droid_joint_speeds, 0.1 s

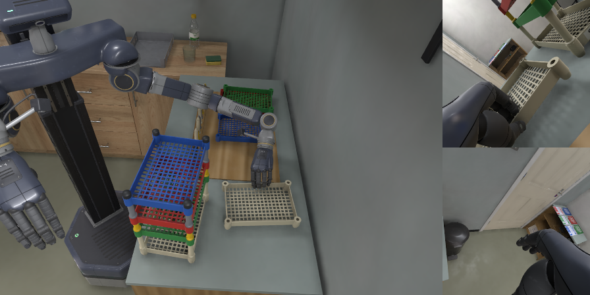R joints 29 102 -37 71 56 -113 27, 561 -208 433, 0 0 -100, 100 0 0, 96, tips 15 -12 123, 21 106 124, 4 106 125, -13 107 122, -28 104 102. L joints 57 67 -64 37 113 -76 -97, 600 410 53, 30 -21 -93, -46 83 -33, 0, tips 17 -42 122, 21 -55 125, 4 -49 125, -12 -45 121, -28 -50 110. Torso joints 552. Base. Camera 1011 -181 945, -51 49 -71, 66 75 4

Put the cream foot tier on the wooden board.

[-0.01, 0.03, 0.00, -0.04, 0.00, 0.00, -0.01, 0.00, 0.000, 0.000, 0.000, 0.000, 0.000, 0.000, 0.000, 0.000, 0.000, 0.000, 0.000, 0.000, 0.000, 0.000, 0.000, -0.03, 0.32, -0.04, -0.02, 0.24, -0.30, 0.10, 1.00, 0.000, 0.000, 0.000, 0.000, 0.000, 0.000, 0.000, 0.000, 0.000, 0.000, 0.000, 0.000, 0.000, 0.000, 0.000, -0.010, 0.000, 0.000, 0.00]
